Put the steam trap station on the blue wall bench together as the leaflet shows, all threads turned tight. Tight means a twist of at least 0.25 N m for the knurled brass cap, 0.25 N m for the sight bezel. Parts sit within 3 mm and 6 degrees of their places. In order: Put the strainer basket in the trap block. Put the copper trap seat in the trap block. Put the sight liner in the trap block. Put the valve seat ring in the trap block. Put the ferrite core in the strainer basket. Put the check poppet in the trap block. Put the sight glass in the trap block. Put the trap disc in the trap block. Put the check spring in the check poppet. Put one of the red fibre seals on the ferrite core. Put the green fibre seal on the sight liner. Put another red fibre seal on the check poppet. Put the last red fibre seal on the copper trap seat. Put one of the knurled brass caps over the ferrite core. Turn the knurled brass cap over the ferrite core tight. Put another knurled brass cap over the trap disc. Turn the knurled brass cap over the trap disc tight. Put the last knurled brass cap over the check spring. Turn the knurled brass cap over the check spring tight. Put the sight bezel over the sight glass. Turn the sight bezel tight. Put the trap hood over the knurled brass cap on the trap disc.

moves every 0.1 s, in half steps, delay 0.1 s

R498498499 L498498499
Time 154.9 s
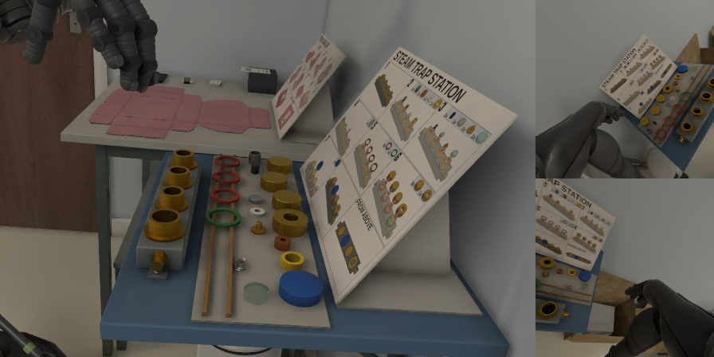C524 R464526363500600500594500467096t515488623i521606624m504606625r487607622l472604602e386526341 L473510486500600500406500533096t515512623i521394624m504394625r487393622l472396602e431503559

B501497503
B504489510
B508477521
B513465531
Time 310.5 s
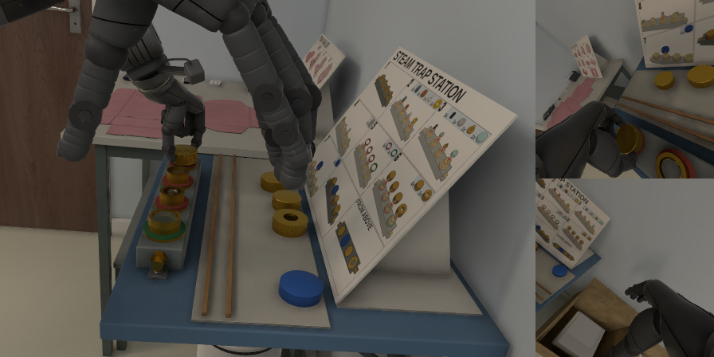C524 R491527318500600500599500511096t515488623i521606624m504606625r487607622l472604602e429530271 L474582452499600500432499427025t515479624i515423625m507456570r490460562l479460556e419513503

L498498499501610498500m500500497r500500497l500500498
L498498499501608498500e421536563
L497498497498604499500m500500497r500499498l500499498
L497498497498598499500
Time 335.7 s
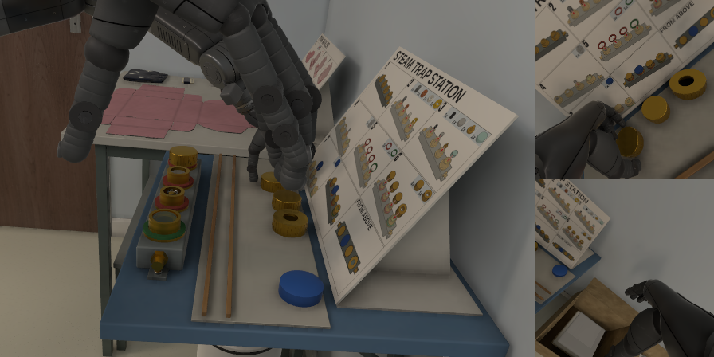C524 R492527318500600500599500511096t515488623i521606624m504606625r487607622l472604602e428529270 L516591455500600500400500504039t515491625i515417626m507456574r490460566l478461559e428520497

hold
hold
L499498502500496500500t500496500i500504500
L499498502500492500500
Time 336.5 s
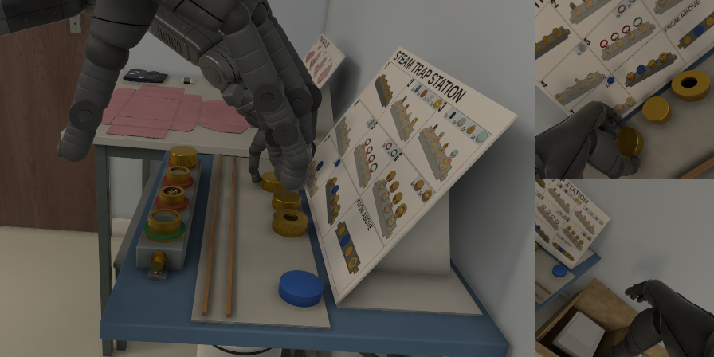C524 R491527318500600500599500511096t515488623i521606624m504606625r487607622l472604602e428529270 L516591455500600500400500501031t515486625i515423626m507456574r490460566l478461559e428520497

Lt500496500i500506500
Lt500500499i500502500
Lt501493499i501508498m500500499r500500499
Lt501486498i502514497m500500497r500500497l501500497
Lt501482497i502518496
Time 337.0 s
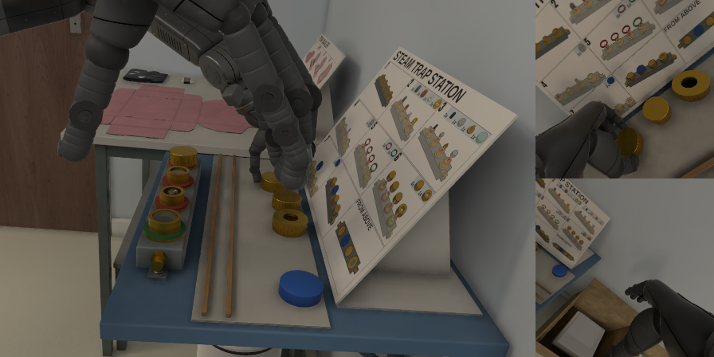C524 R491527318500600500599500511096t515488623i521606624m504606625r487607622l472604602e428529270 L516591455500600500400500501028t515484624i515427625m507456573r490460565l479461558e428520497

L496494499m500500497r500500497
L490480497500504500500t501482497i502518496m500500497r500500497l501499498
L483462493m500500497r500500497l501499498
L471458486500482500500m500500497r500500497l500500498
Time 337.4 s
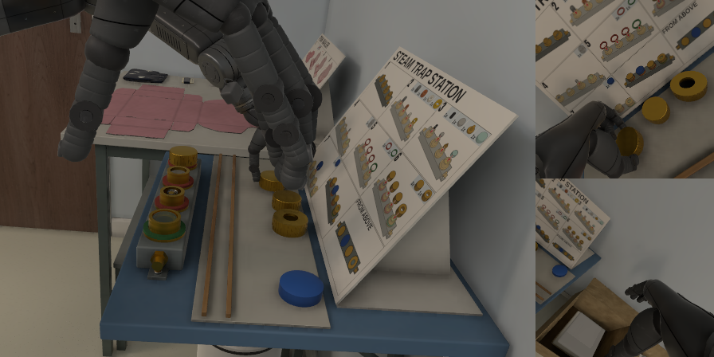C524 R492527318500600500599500511096t515488623i521606624m504606625r487607622l472604602e428529270 L515589454500600501400500503027t515483624i515427625m507456568r490460561l479460555e427519498

L459462478500454500500m500500497r500500497l500500498
L453470476500428500500e510452463
L452472474500414500500m500500497r500499498l500499498e522452444
L451476476500408500500e530460434
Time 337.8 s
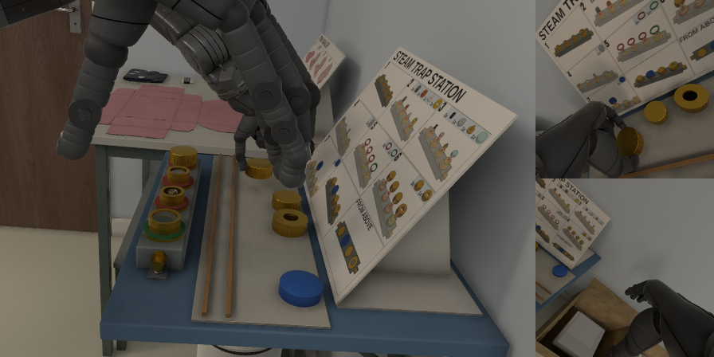C524 R491526318500600500599500511096t515488623i521606624m504606625r487607622l472604602e428529270 L506582450500600500408500461027t515484624i515427625m507456565r491460558l479460553e427510492

L451478476502406501500e531468430
L451480476502406501500m500499499r499499499l500499499e532476426
L449480475500404500500e533484424
L447480475500404500500e529490430
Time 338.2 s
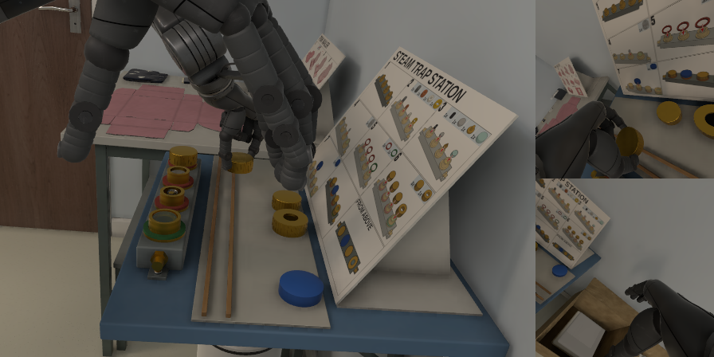C524 R491527318500600500599500511096t515488623i521606624m504606625r487607622l472604602e428529270 L497579445501600500450500414027t515484624i515427625m507455563r490459557l478458551e433505479

L447480475500404500500r500498499e527498435
L447482475499406502500e525504443
L447484475499406502500e522508450
L447484475499406502500e517508461
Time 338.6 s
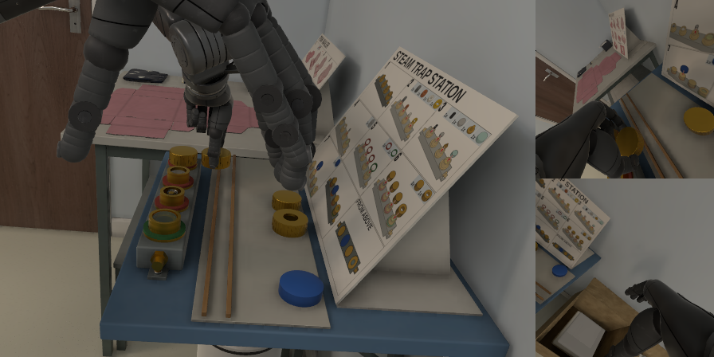C524 R491527318500600500599500511096t515488623i521606624m504606625r487607622l472604602e428529270 L487576440501600500512500401027t515484624i515427625m507455563r490457556l478458551e437505468

L447488475499408502500e512506468
L447494475499430502500e496474461
L451498476499454502500e480438439
L467504485500476500500e480444445
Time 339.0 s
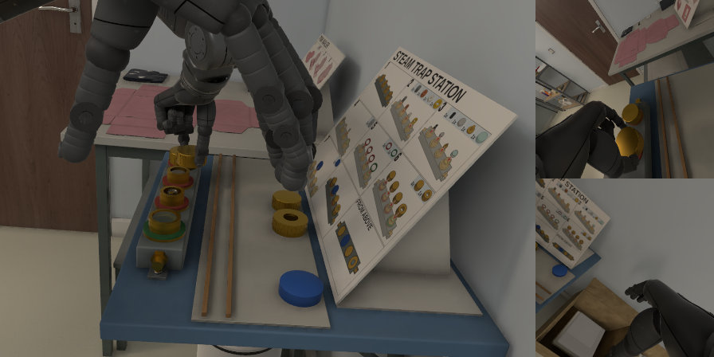C524 R492527318500600500599500511096t515488623i521606624m504606625r487607622l472604602e428529270 L477575434500600501557501418027t515484624i515427625m507455563r490457556l478458551e437500460

L485510495e493478470
L497512503
hold
hold
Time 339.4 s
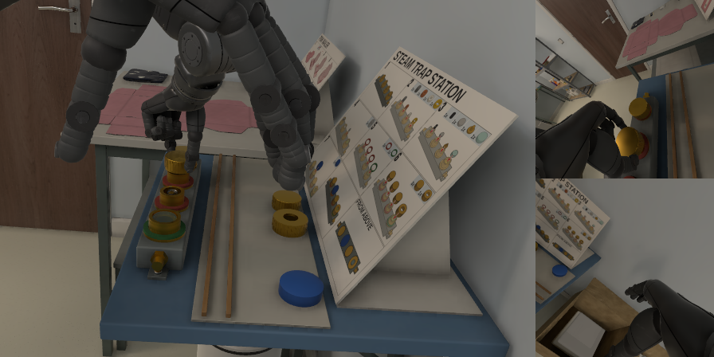C524 R491527318500600500599500511096t515488623i521606624m504606625r487607622l472604602e428529270 L476577434500600501561501421027t515484624i515427625m507455563r490457556l478458551e436497456

hold
L496496499
hold
hold
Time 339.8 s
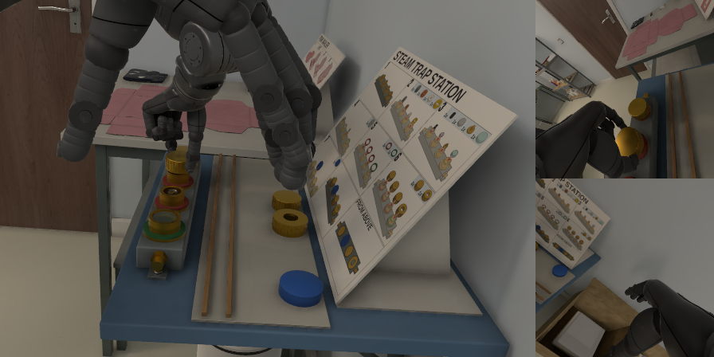C524 R491527318500600500599500511096t515488623i521606624m504606625r487607622l472604602e428529270 L475577433500600501561501421027t515484624i515427625m507455563r490457556l478458551e436497456

L495498503
L491498503
L491500501e497496497
L493504502e498496493
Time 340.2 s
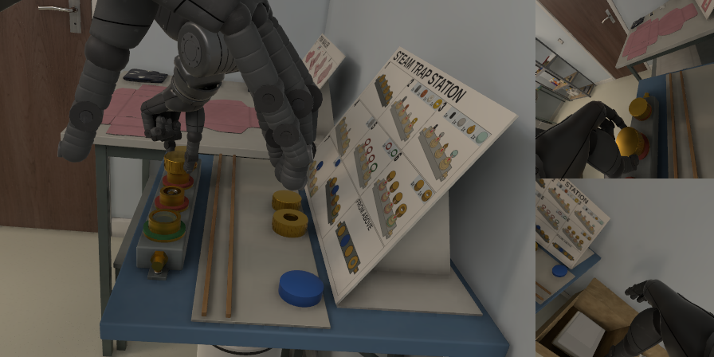C524 R491527318500600500599500511096t515488623i521606624m504606625r487607622l472604602e428529270 L475577434500600501561501421027t515484624i515427625m507455563r490457556l478458551e435497457

L497508501e501500492
L497508501e502502494
L497508501e504504495
L497508501e503504497
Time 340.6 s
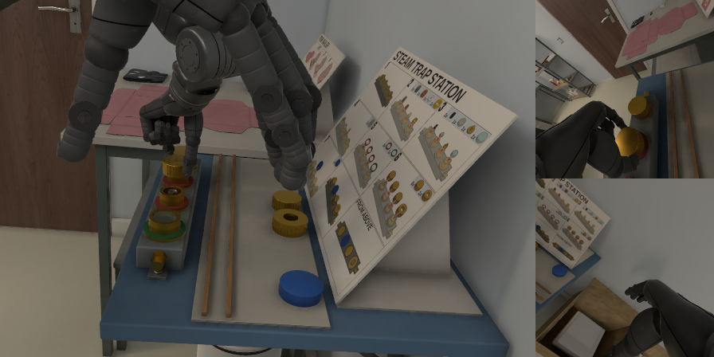C524 R491527318500600500599500511096t515488623i521606624m504606625r487607622l472604602e428529270 L474579434500600501561501421027t515484624i515427625m507455563r490457556l478458551e436497455

L497508501e503504497
L497508501e504504495
L497506501e502502494
L497506501e501502496
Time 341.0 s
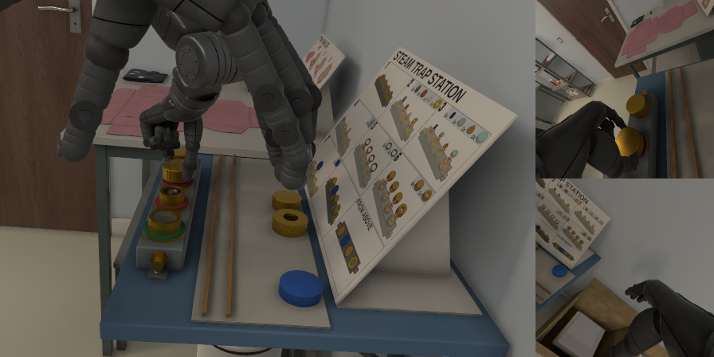C524 R491527318500600500599500511096t515488623i521606624m504606625r487607622l472604602e428529270 L475581434500600501561501421027t515483624i516427625m507455563r490457556l478458551e436497455

Le503504497
L497498501
hold
L497498501
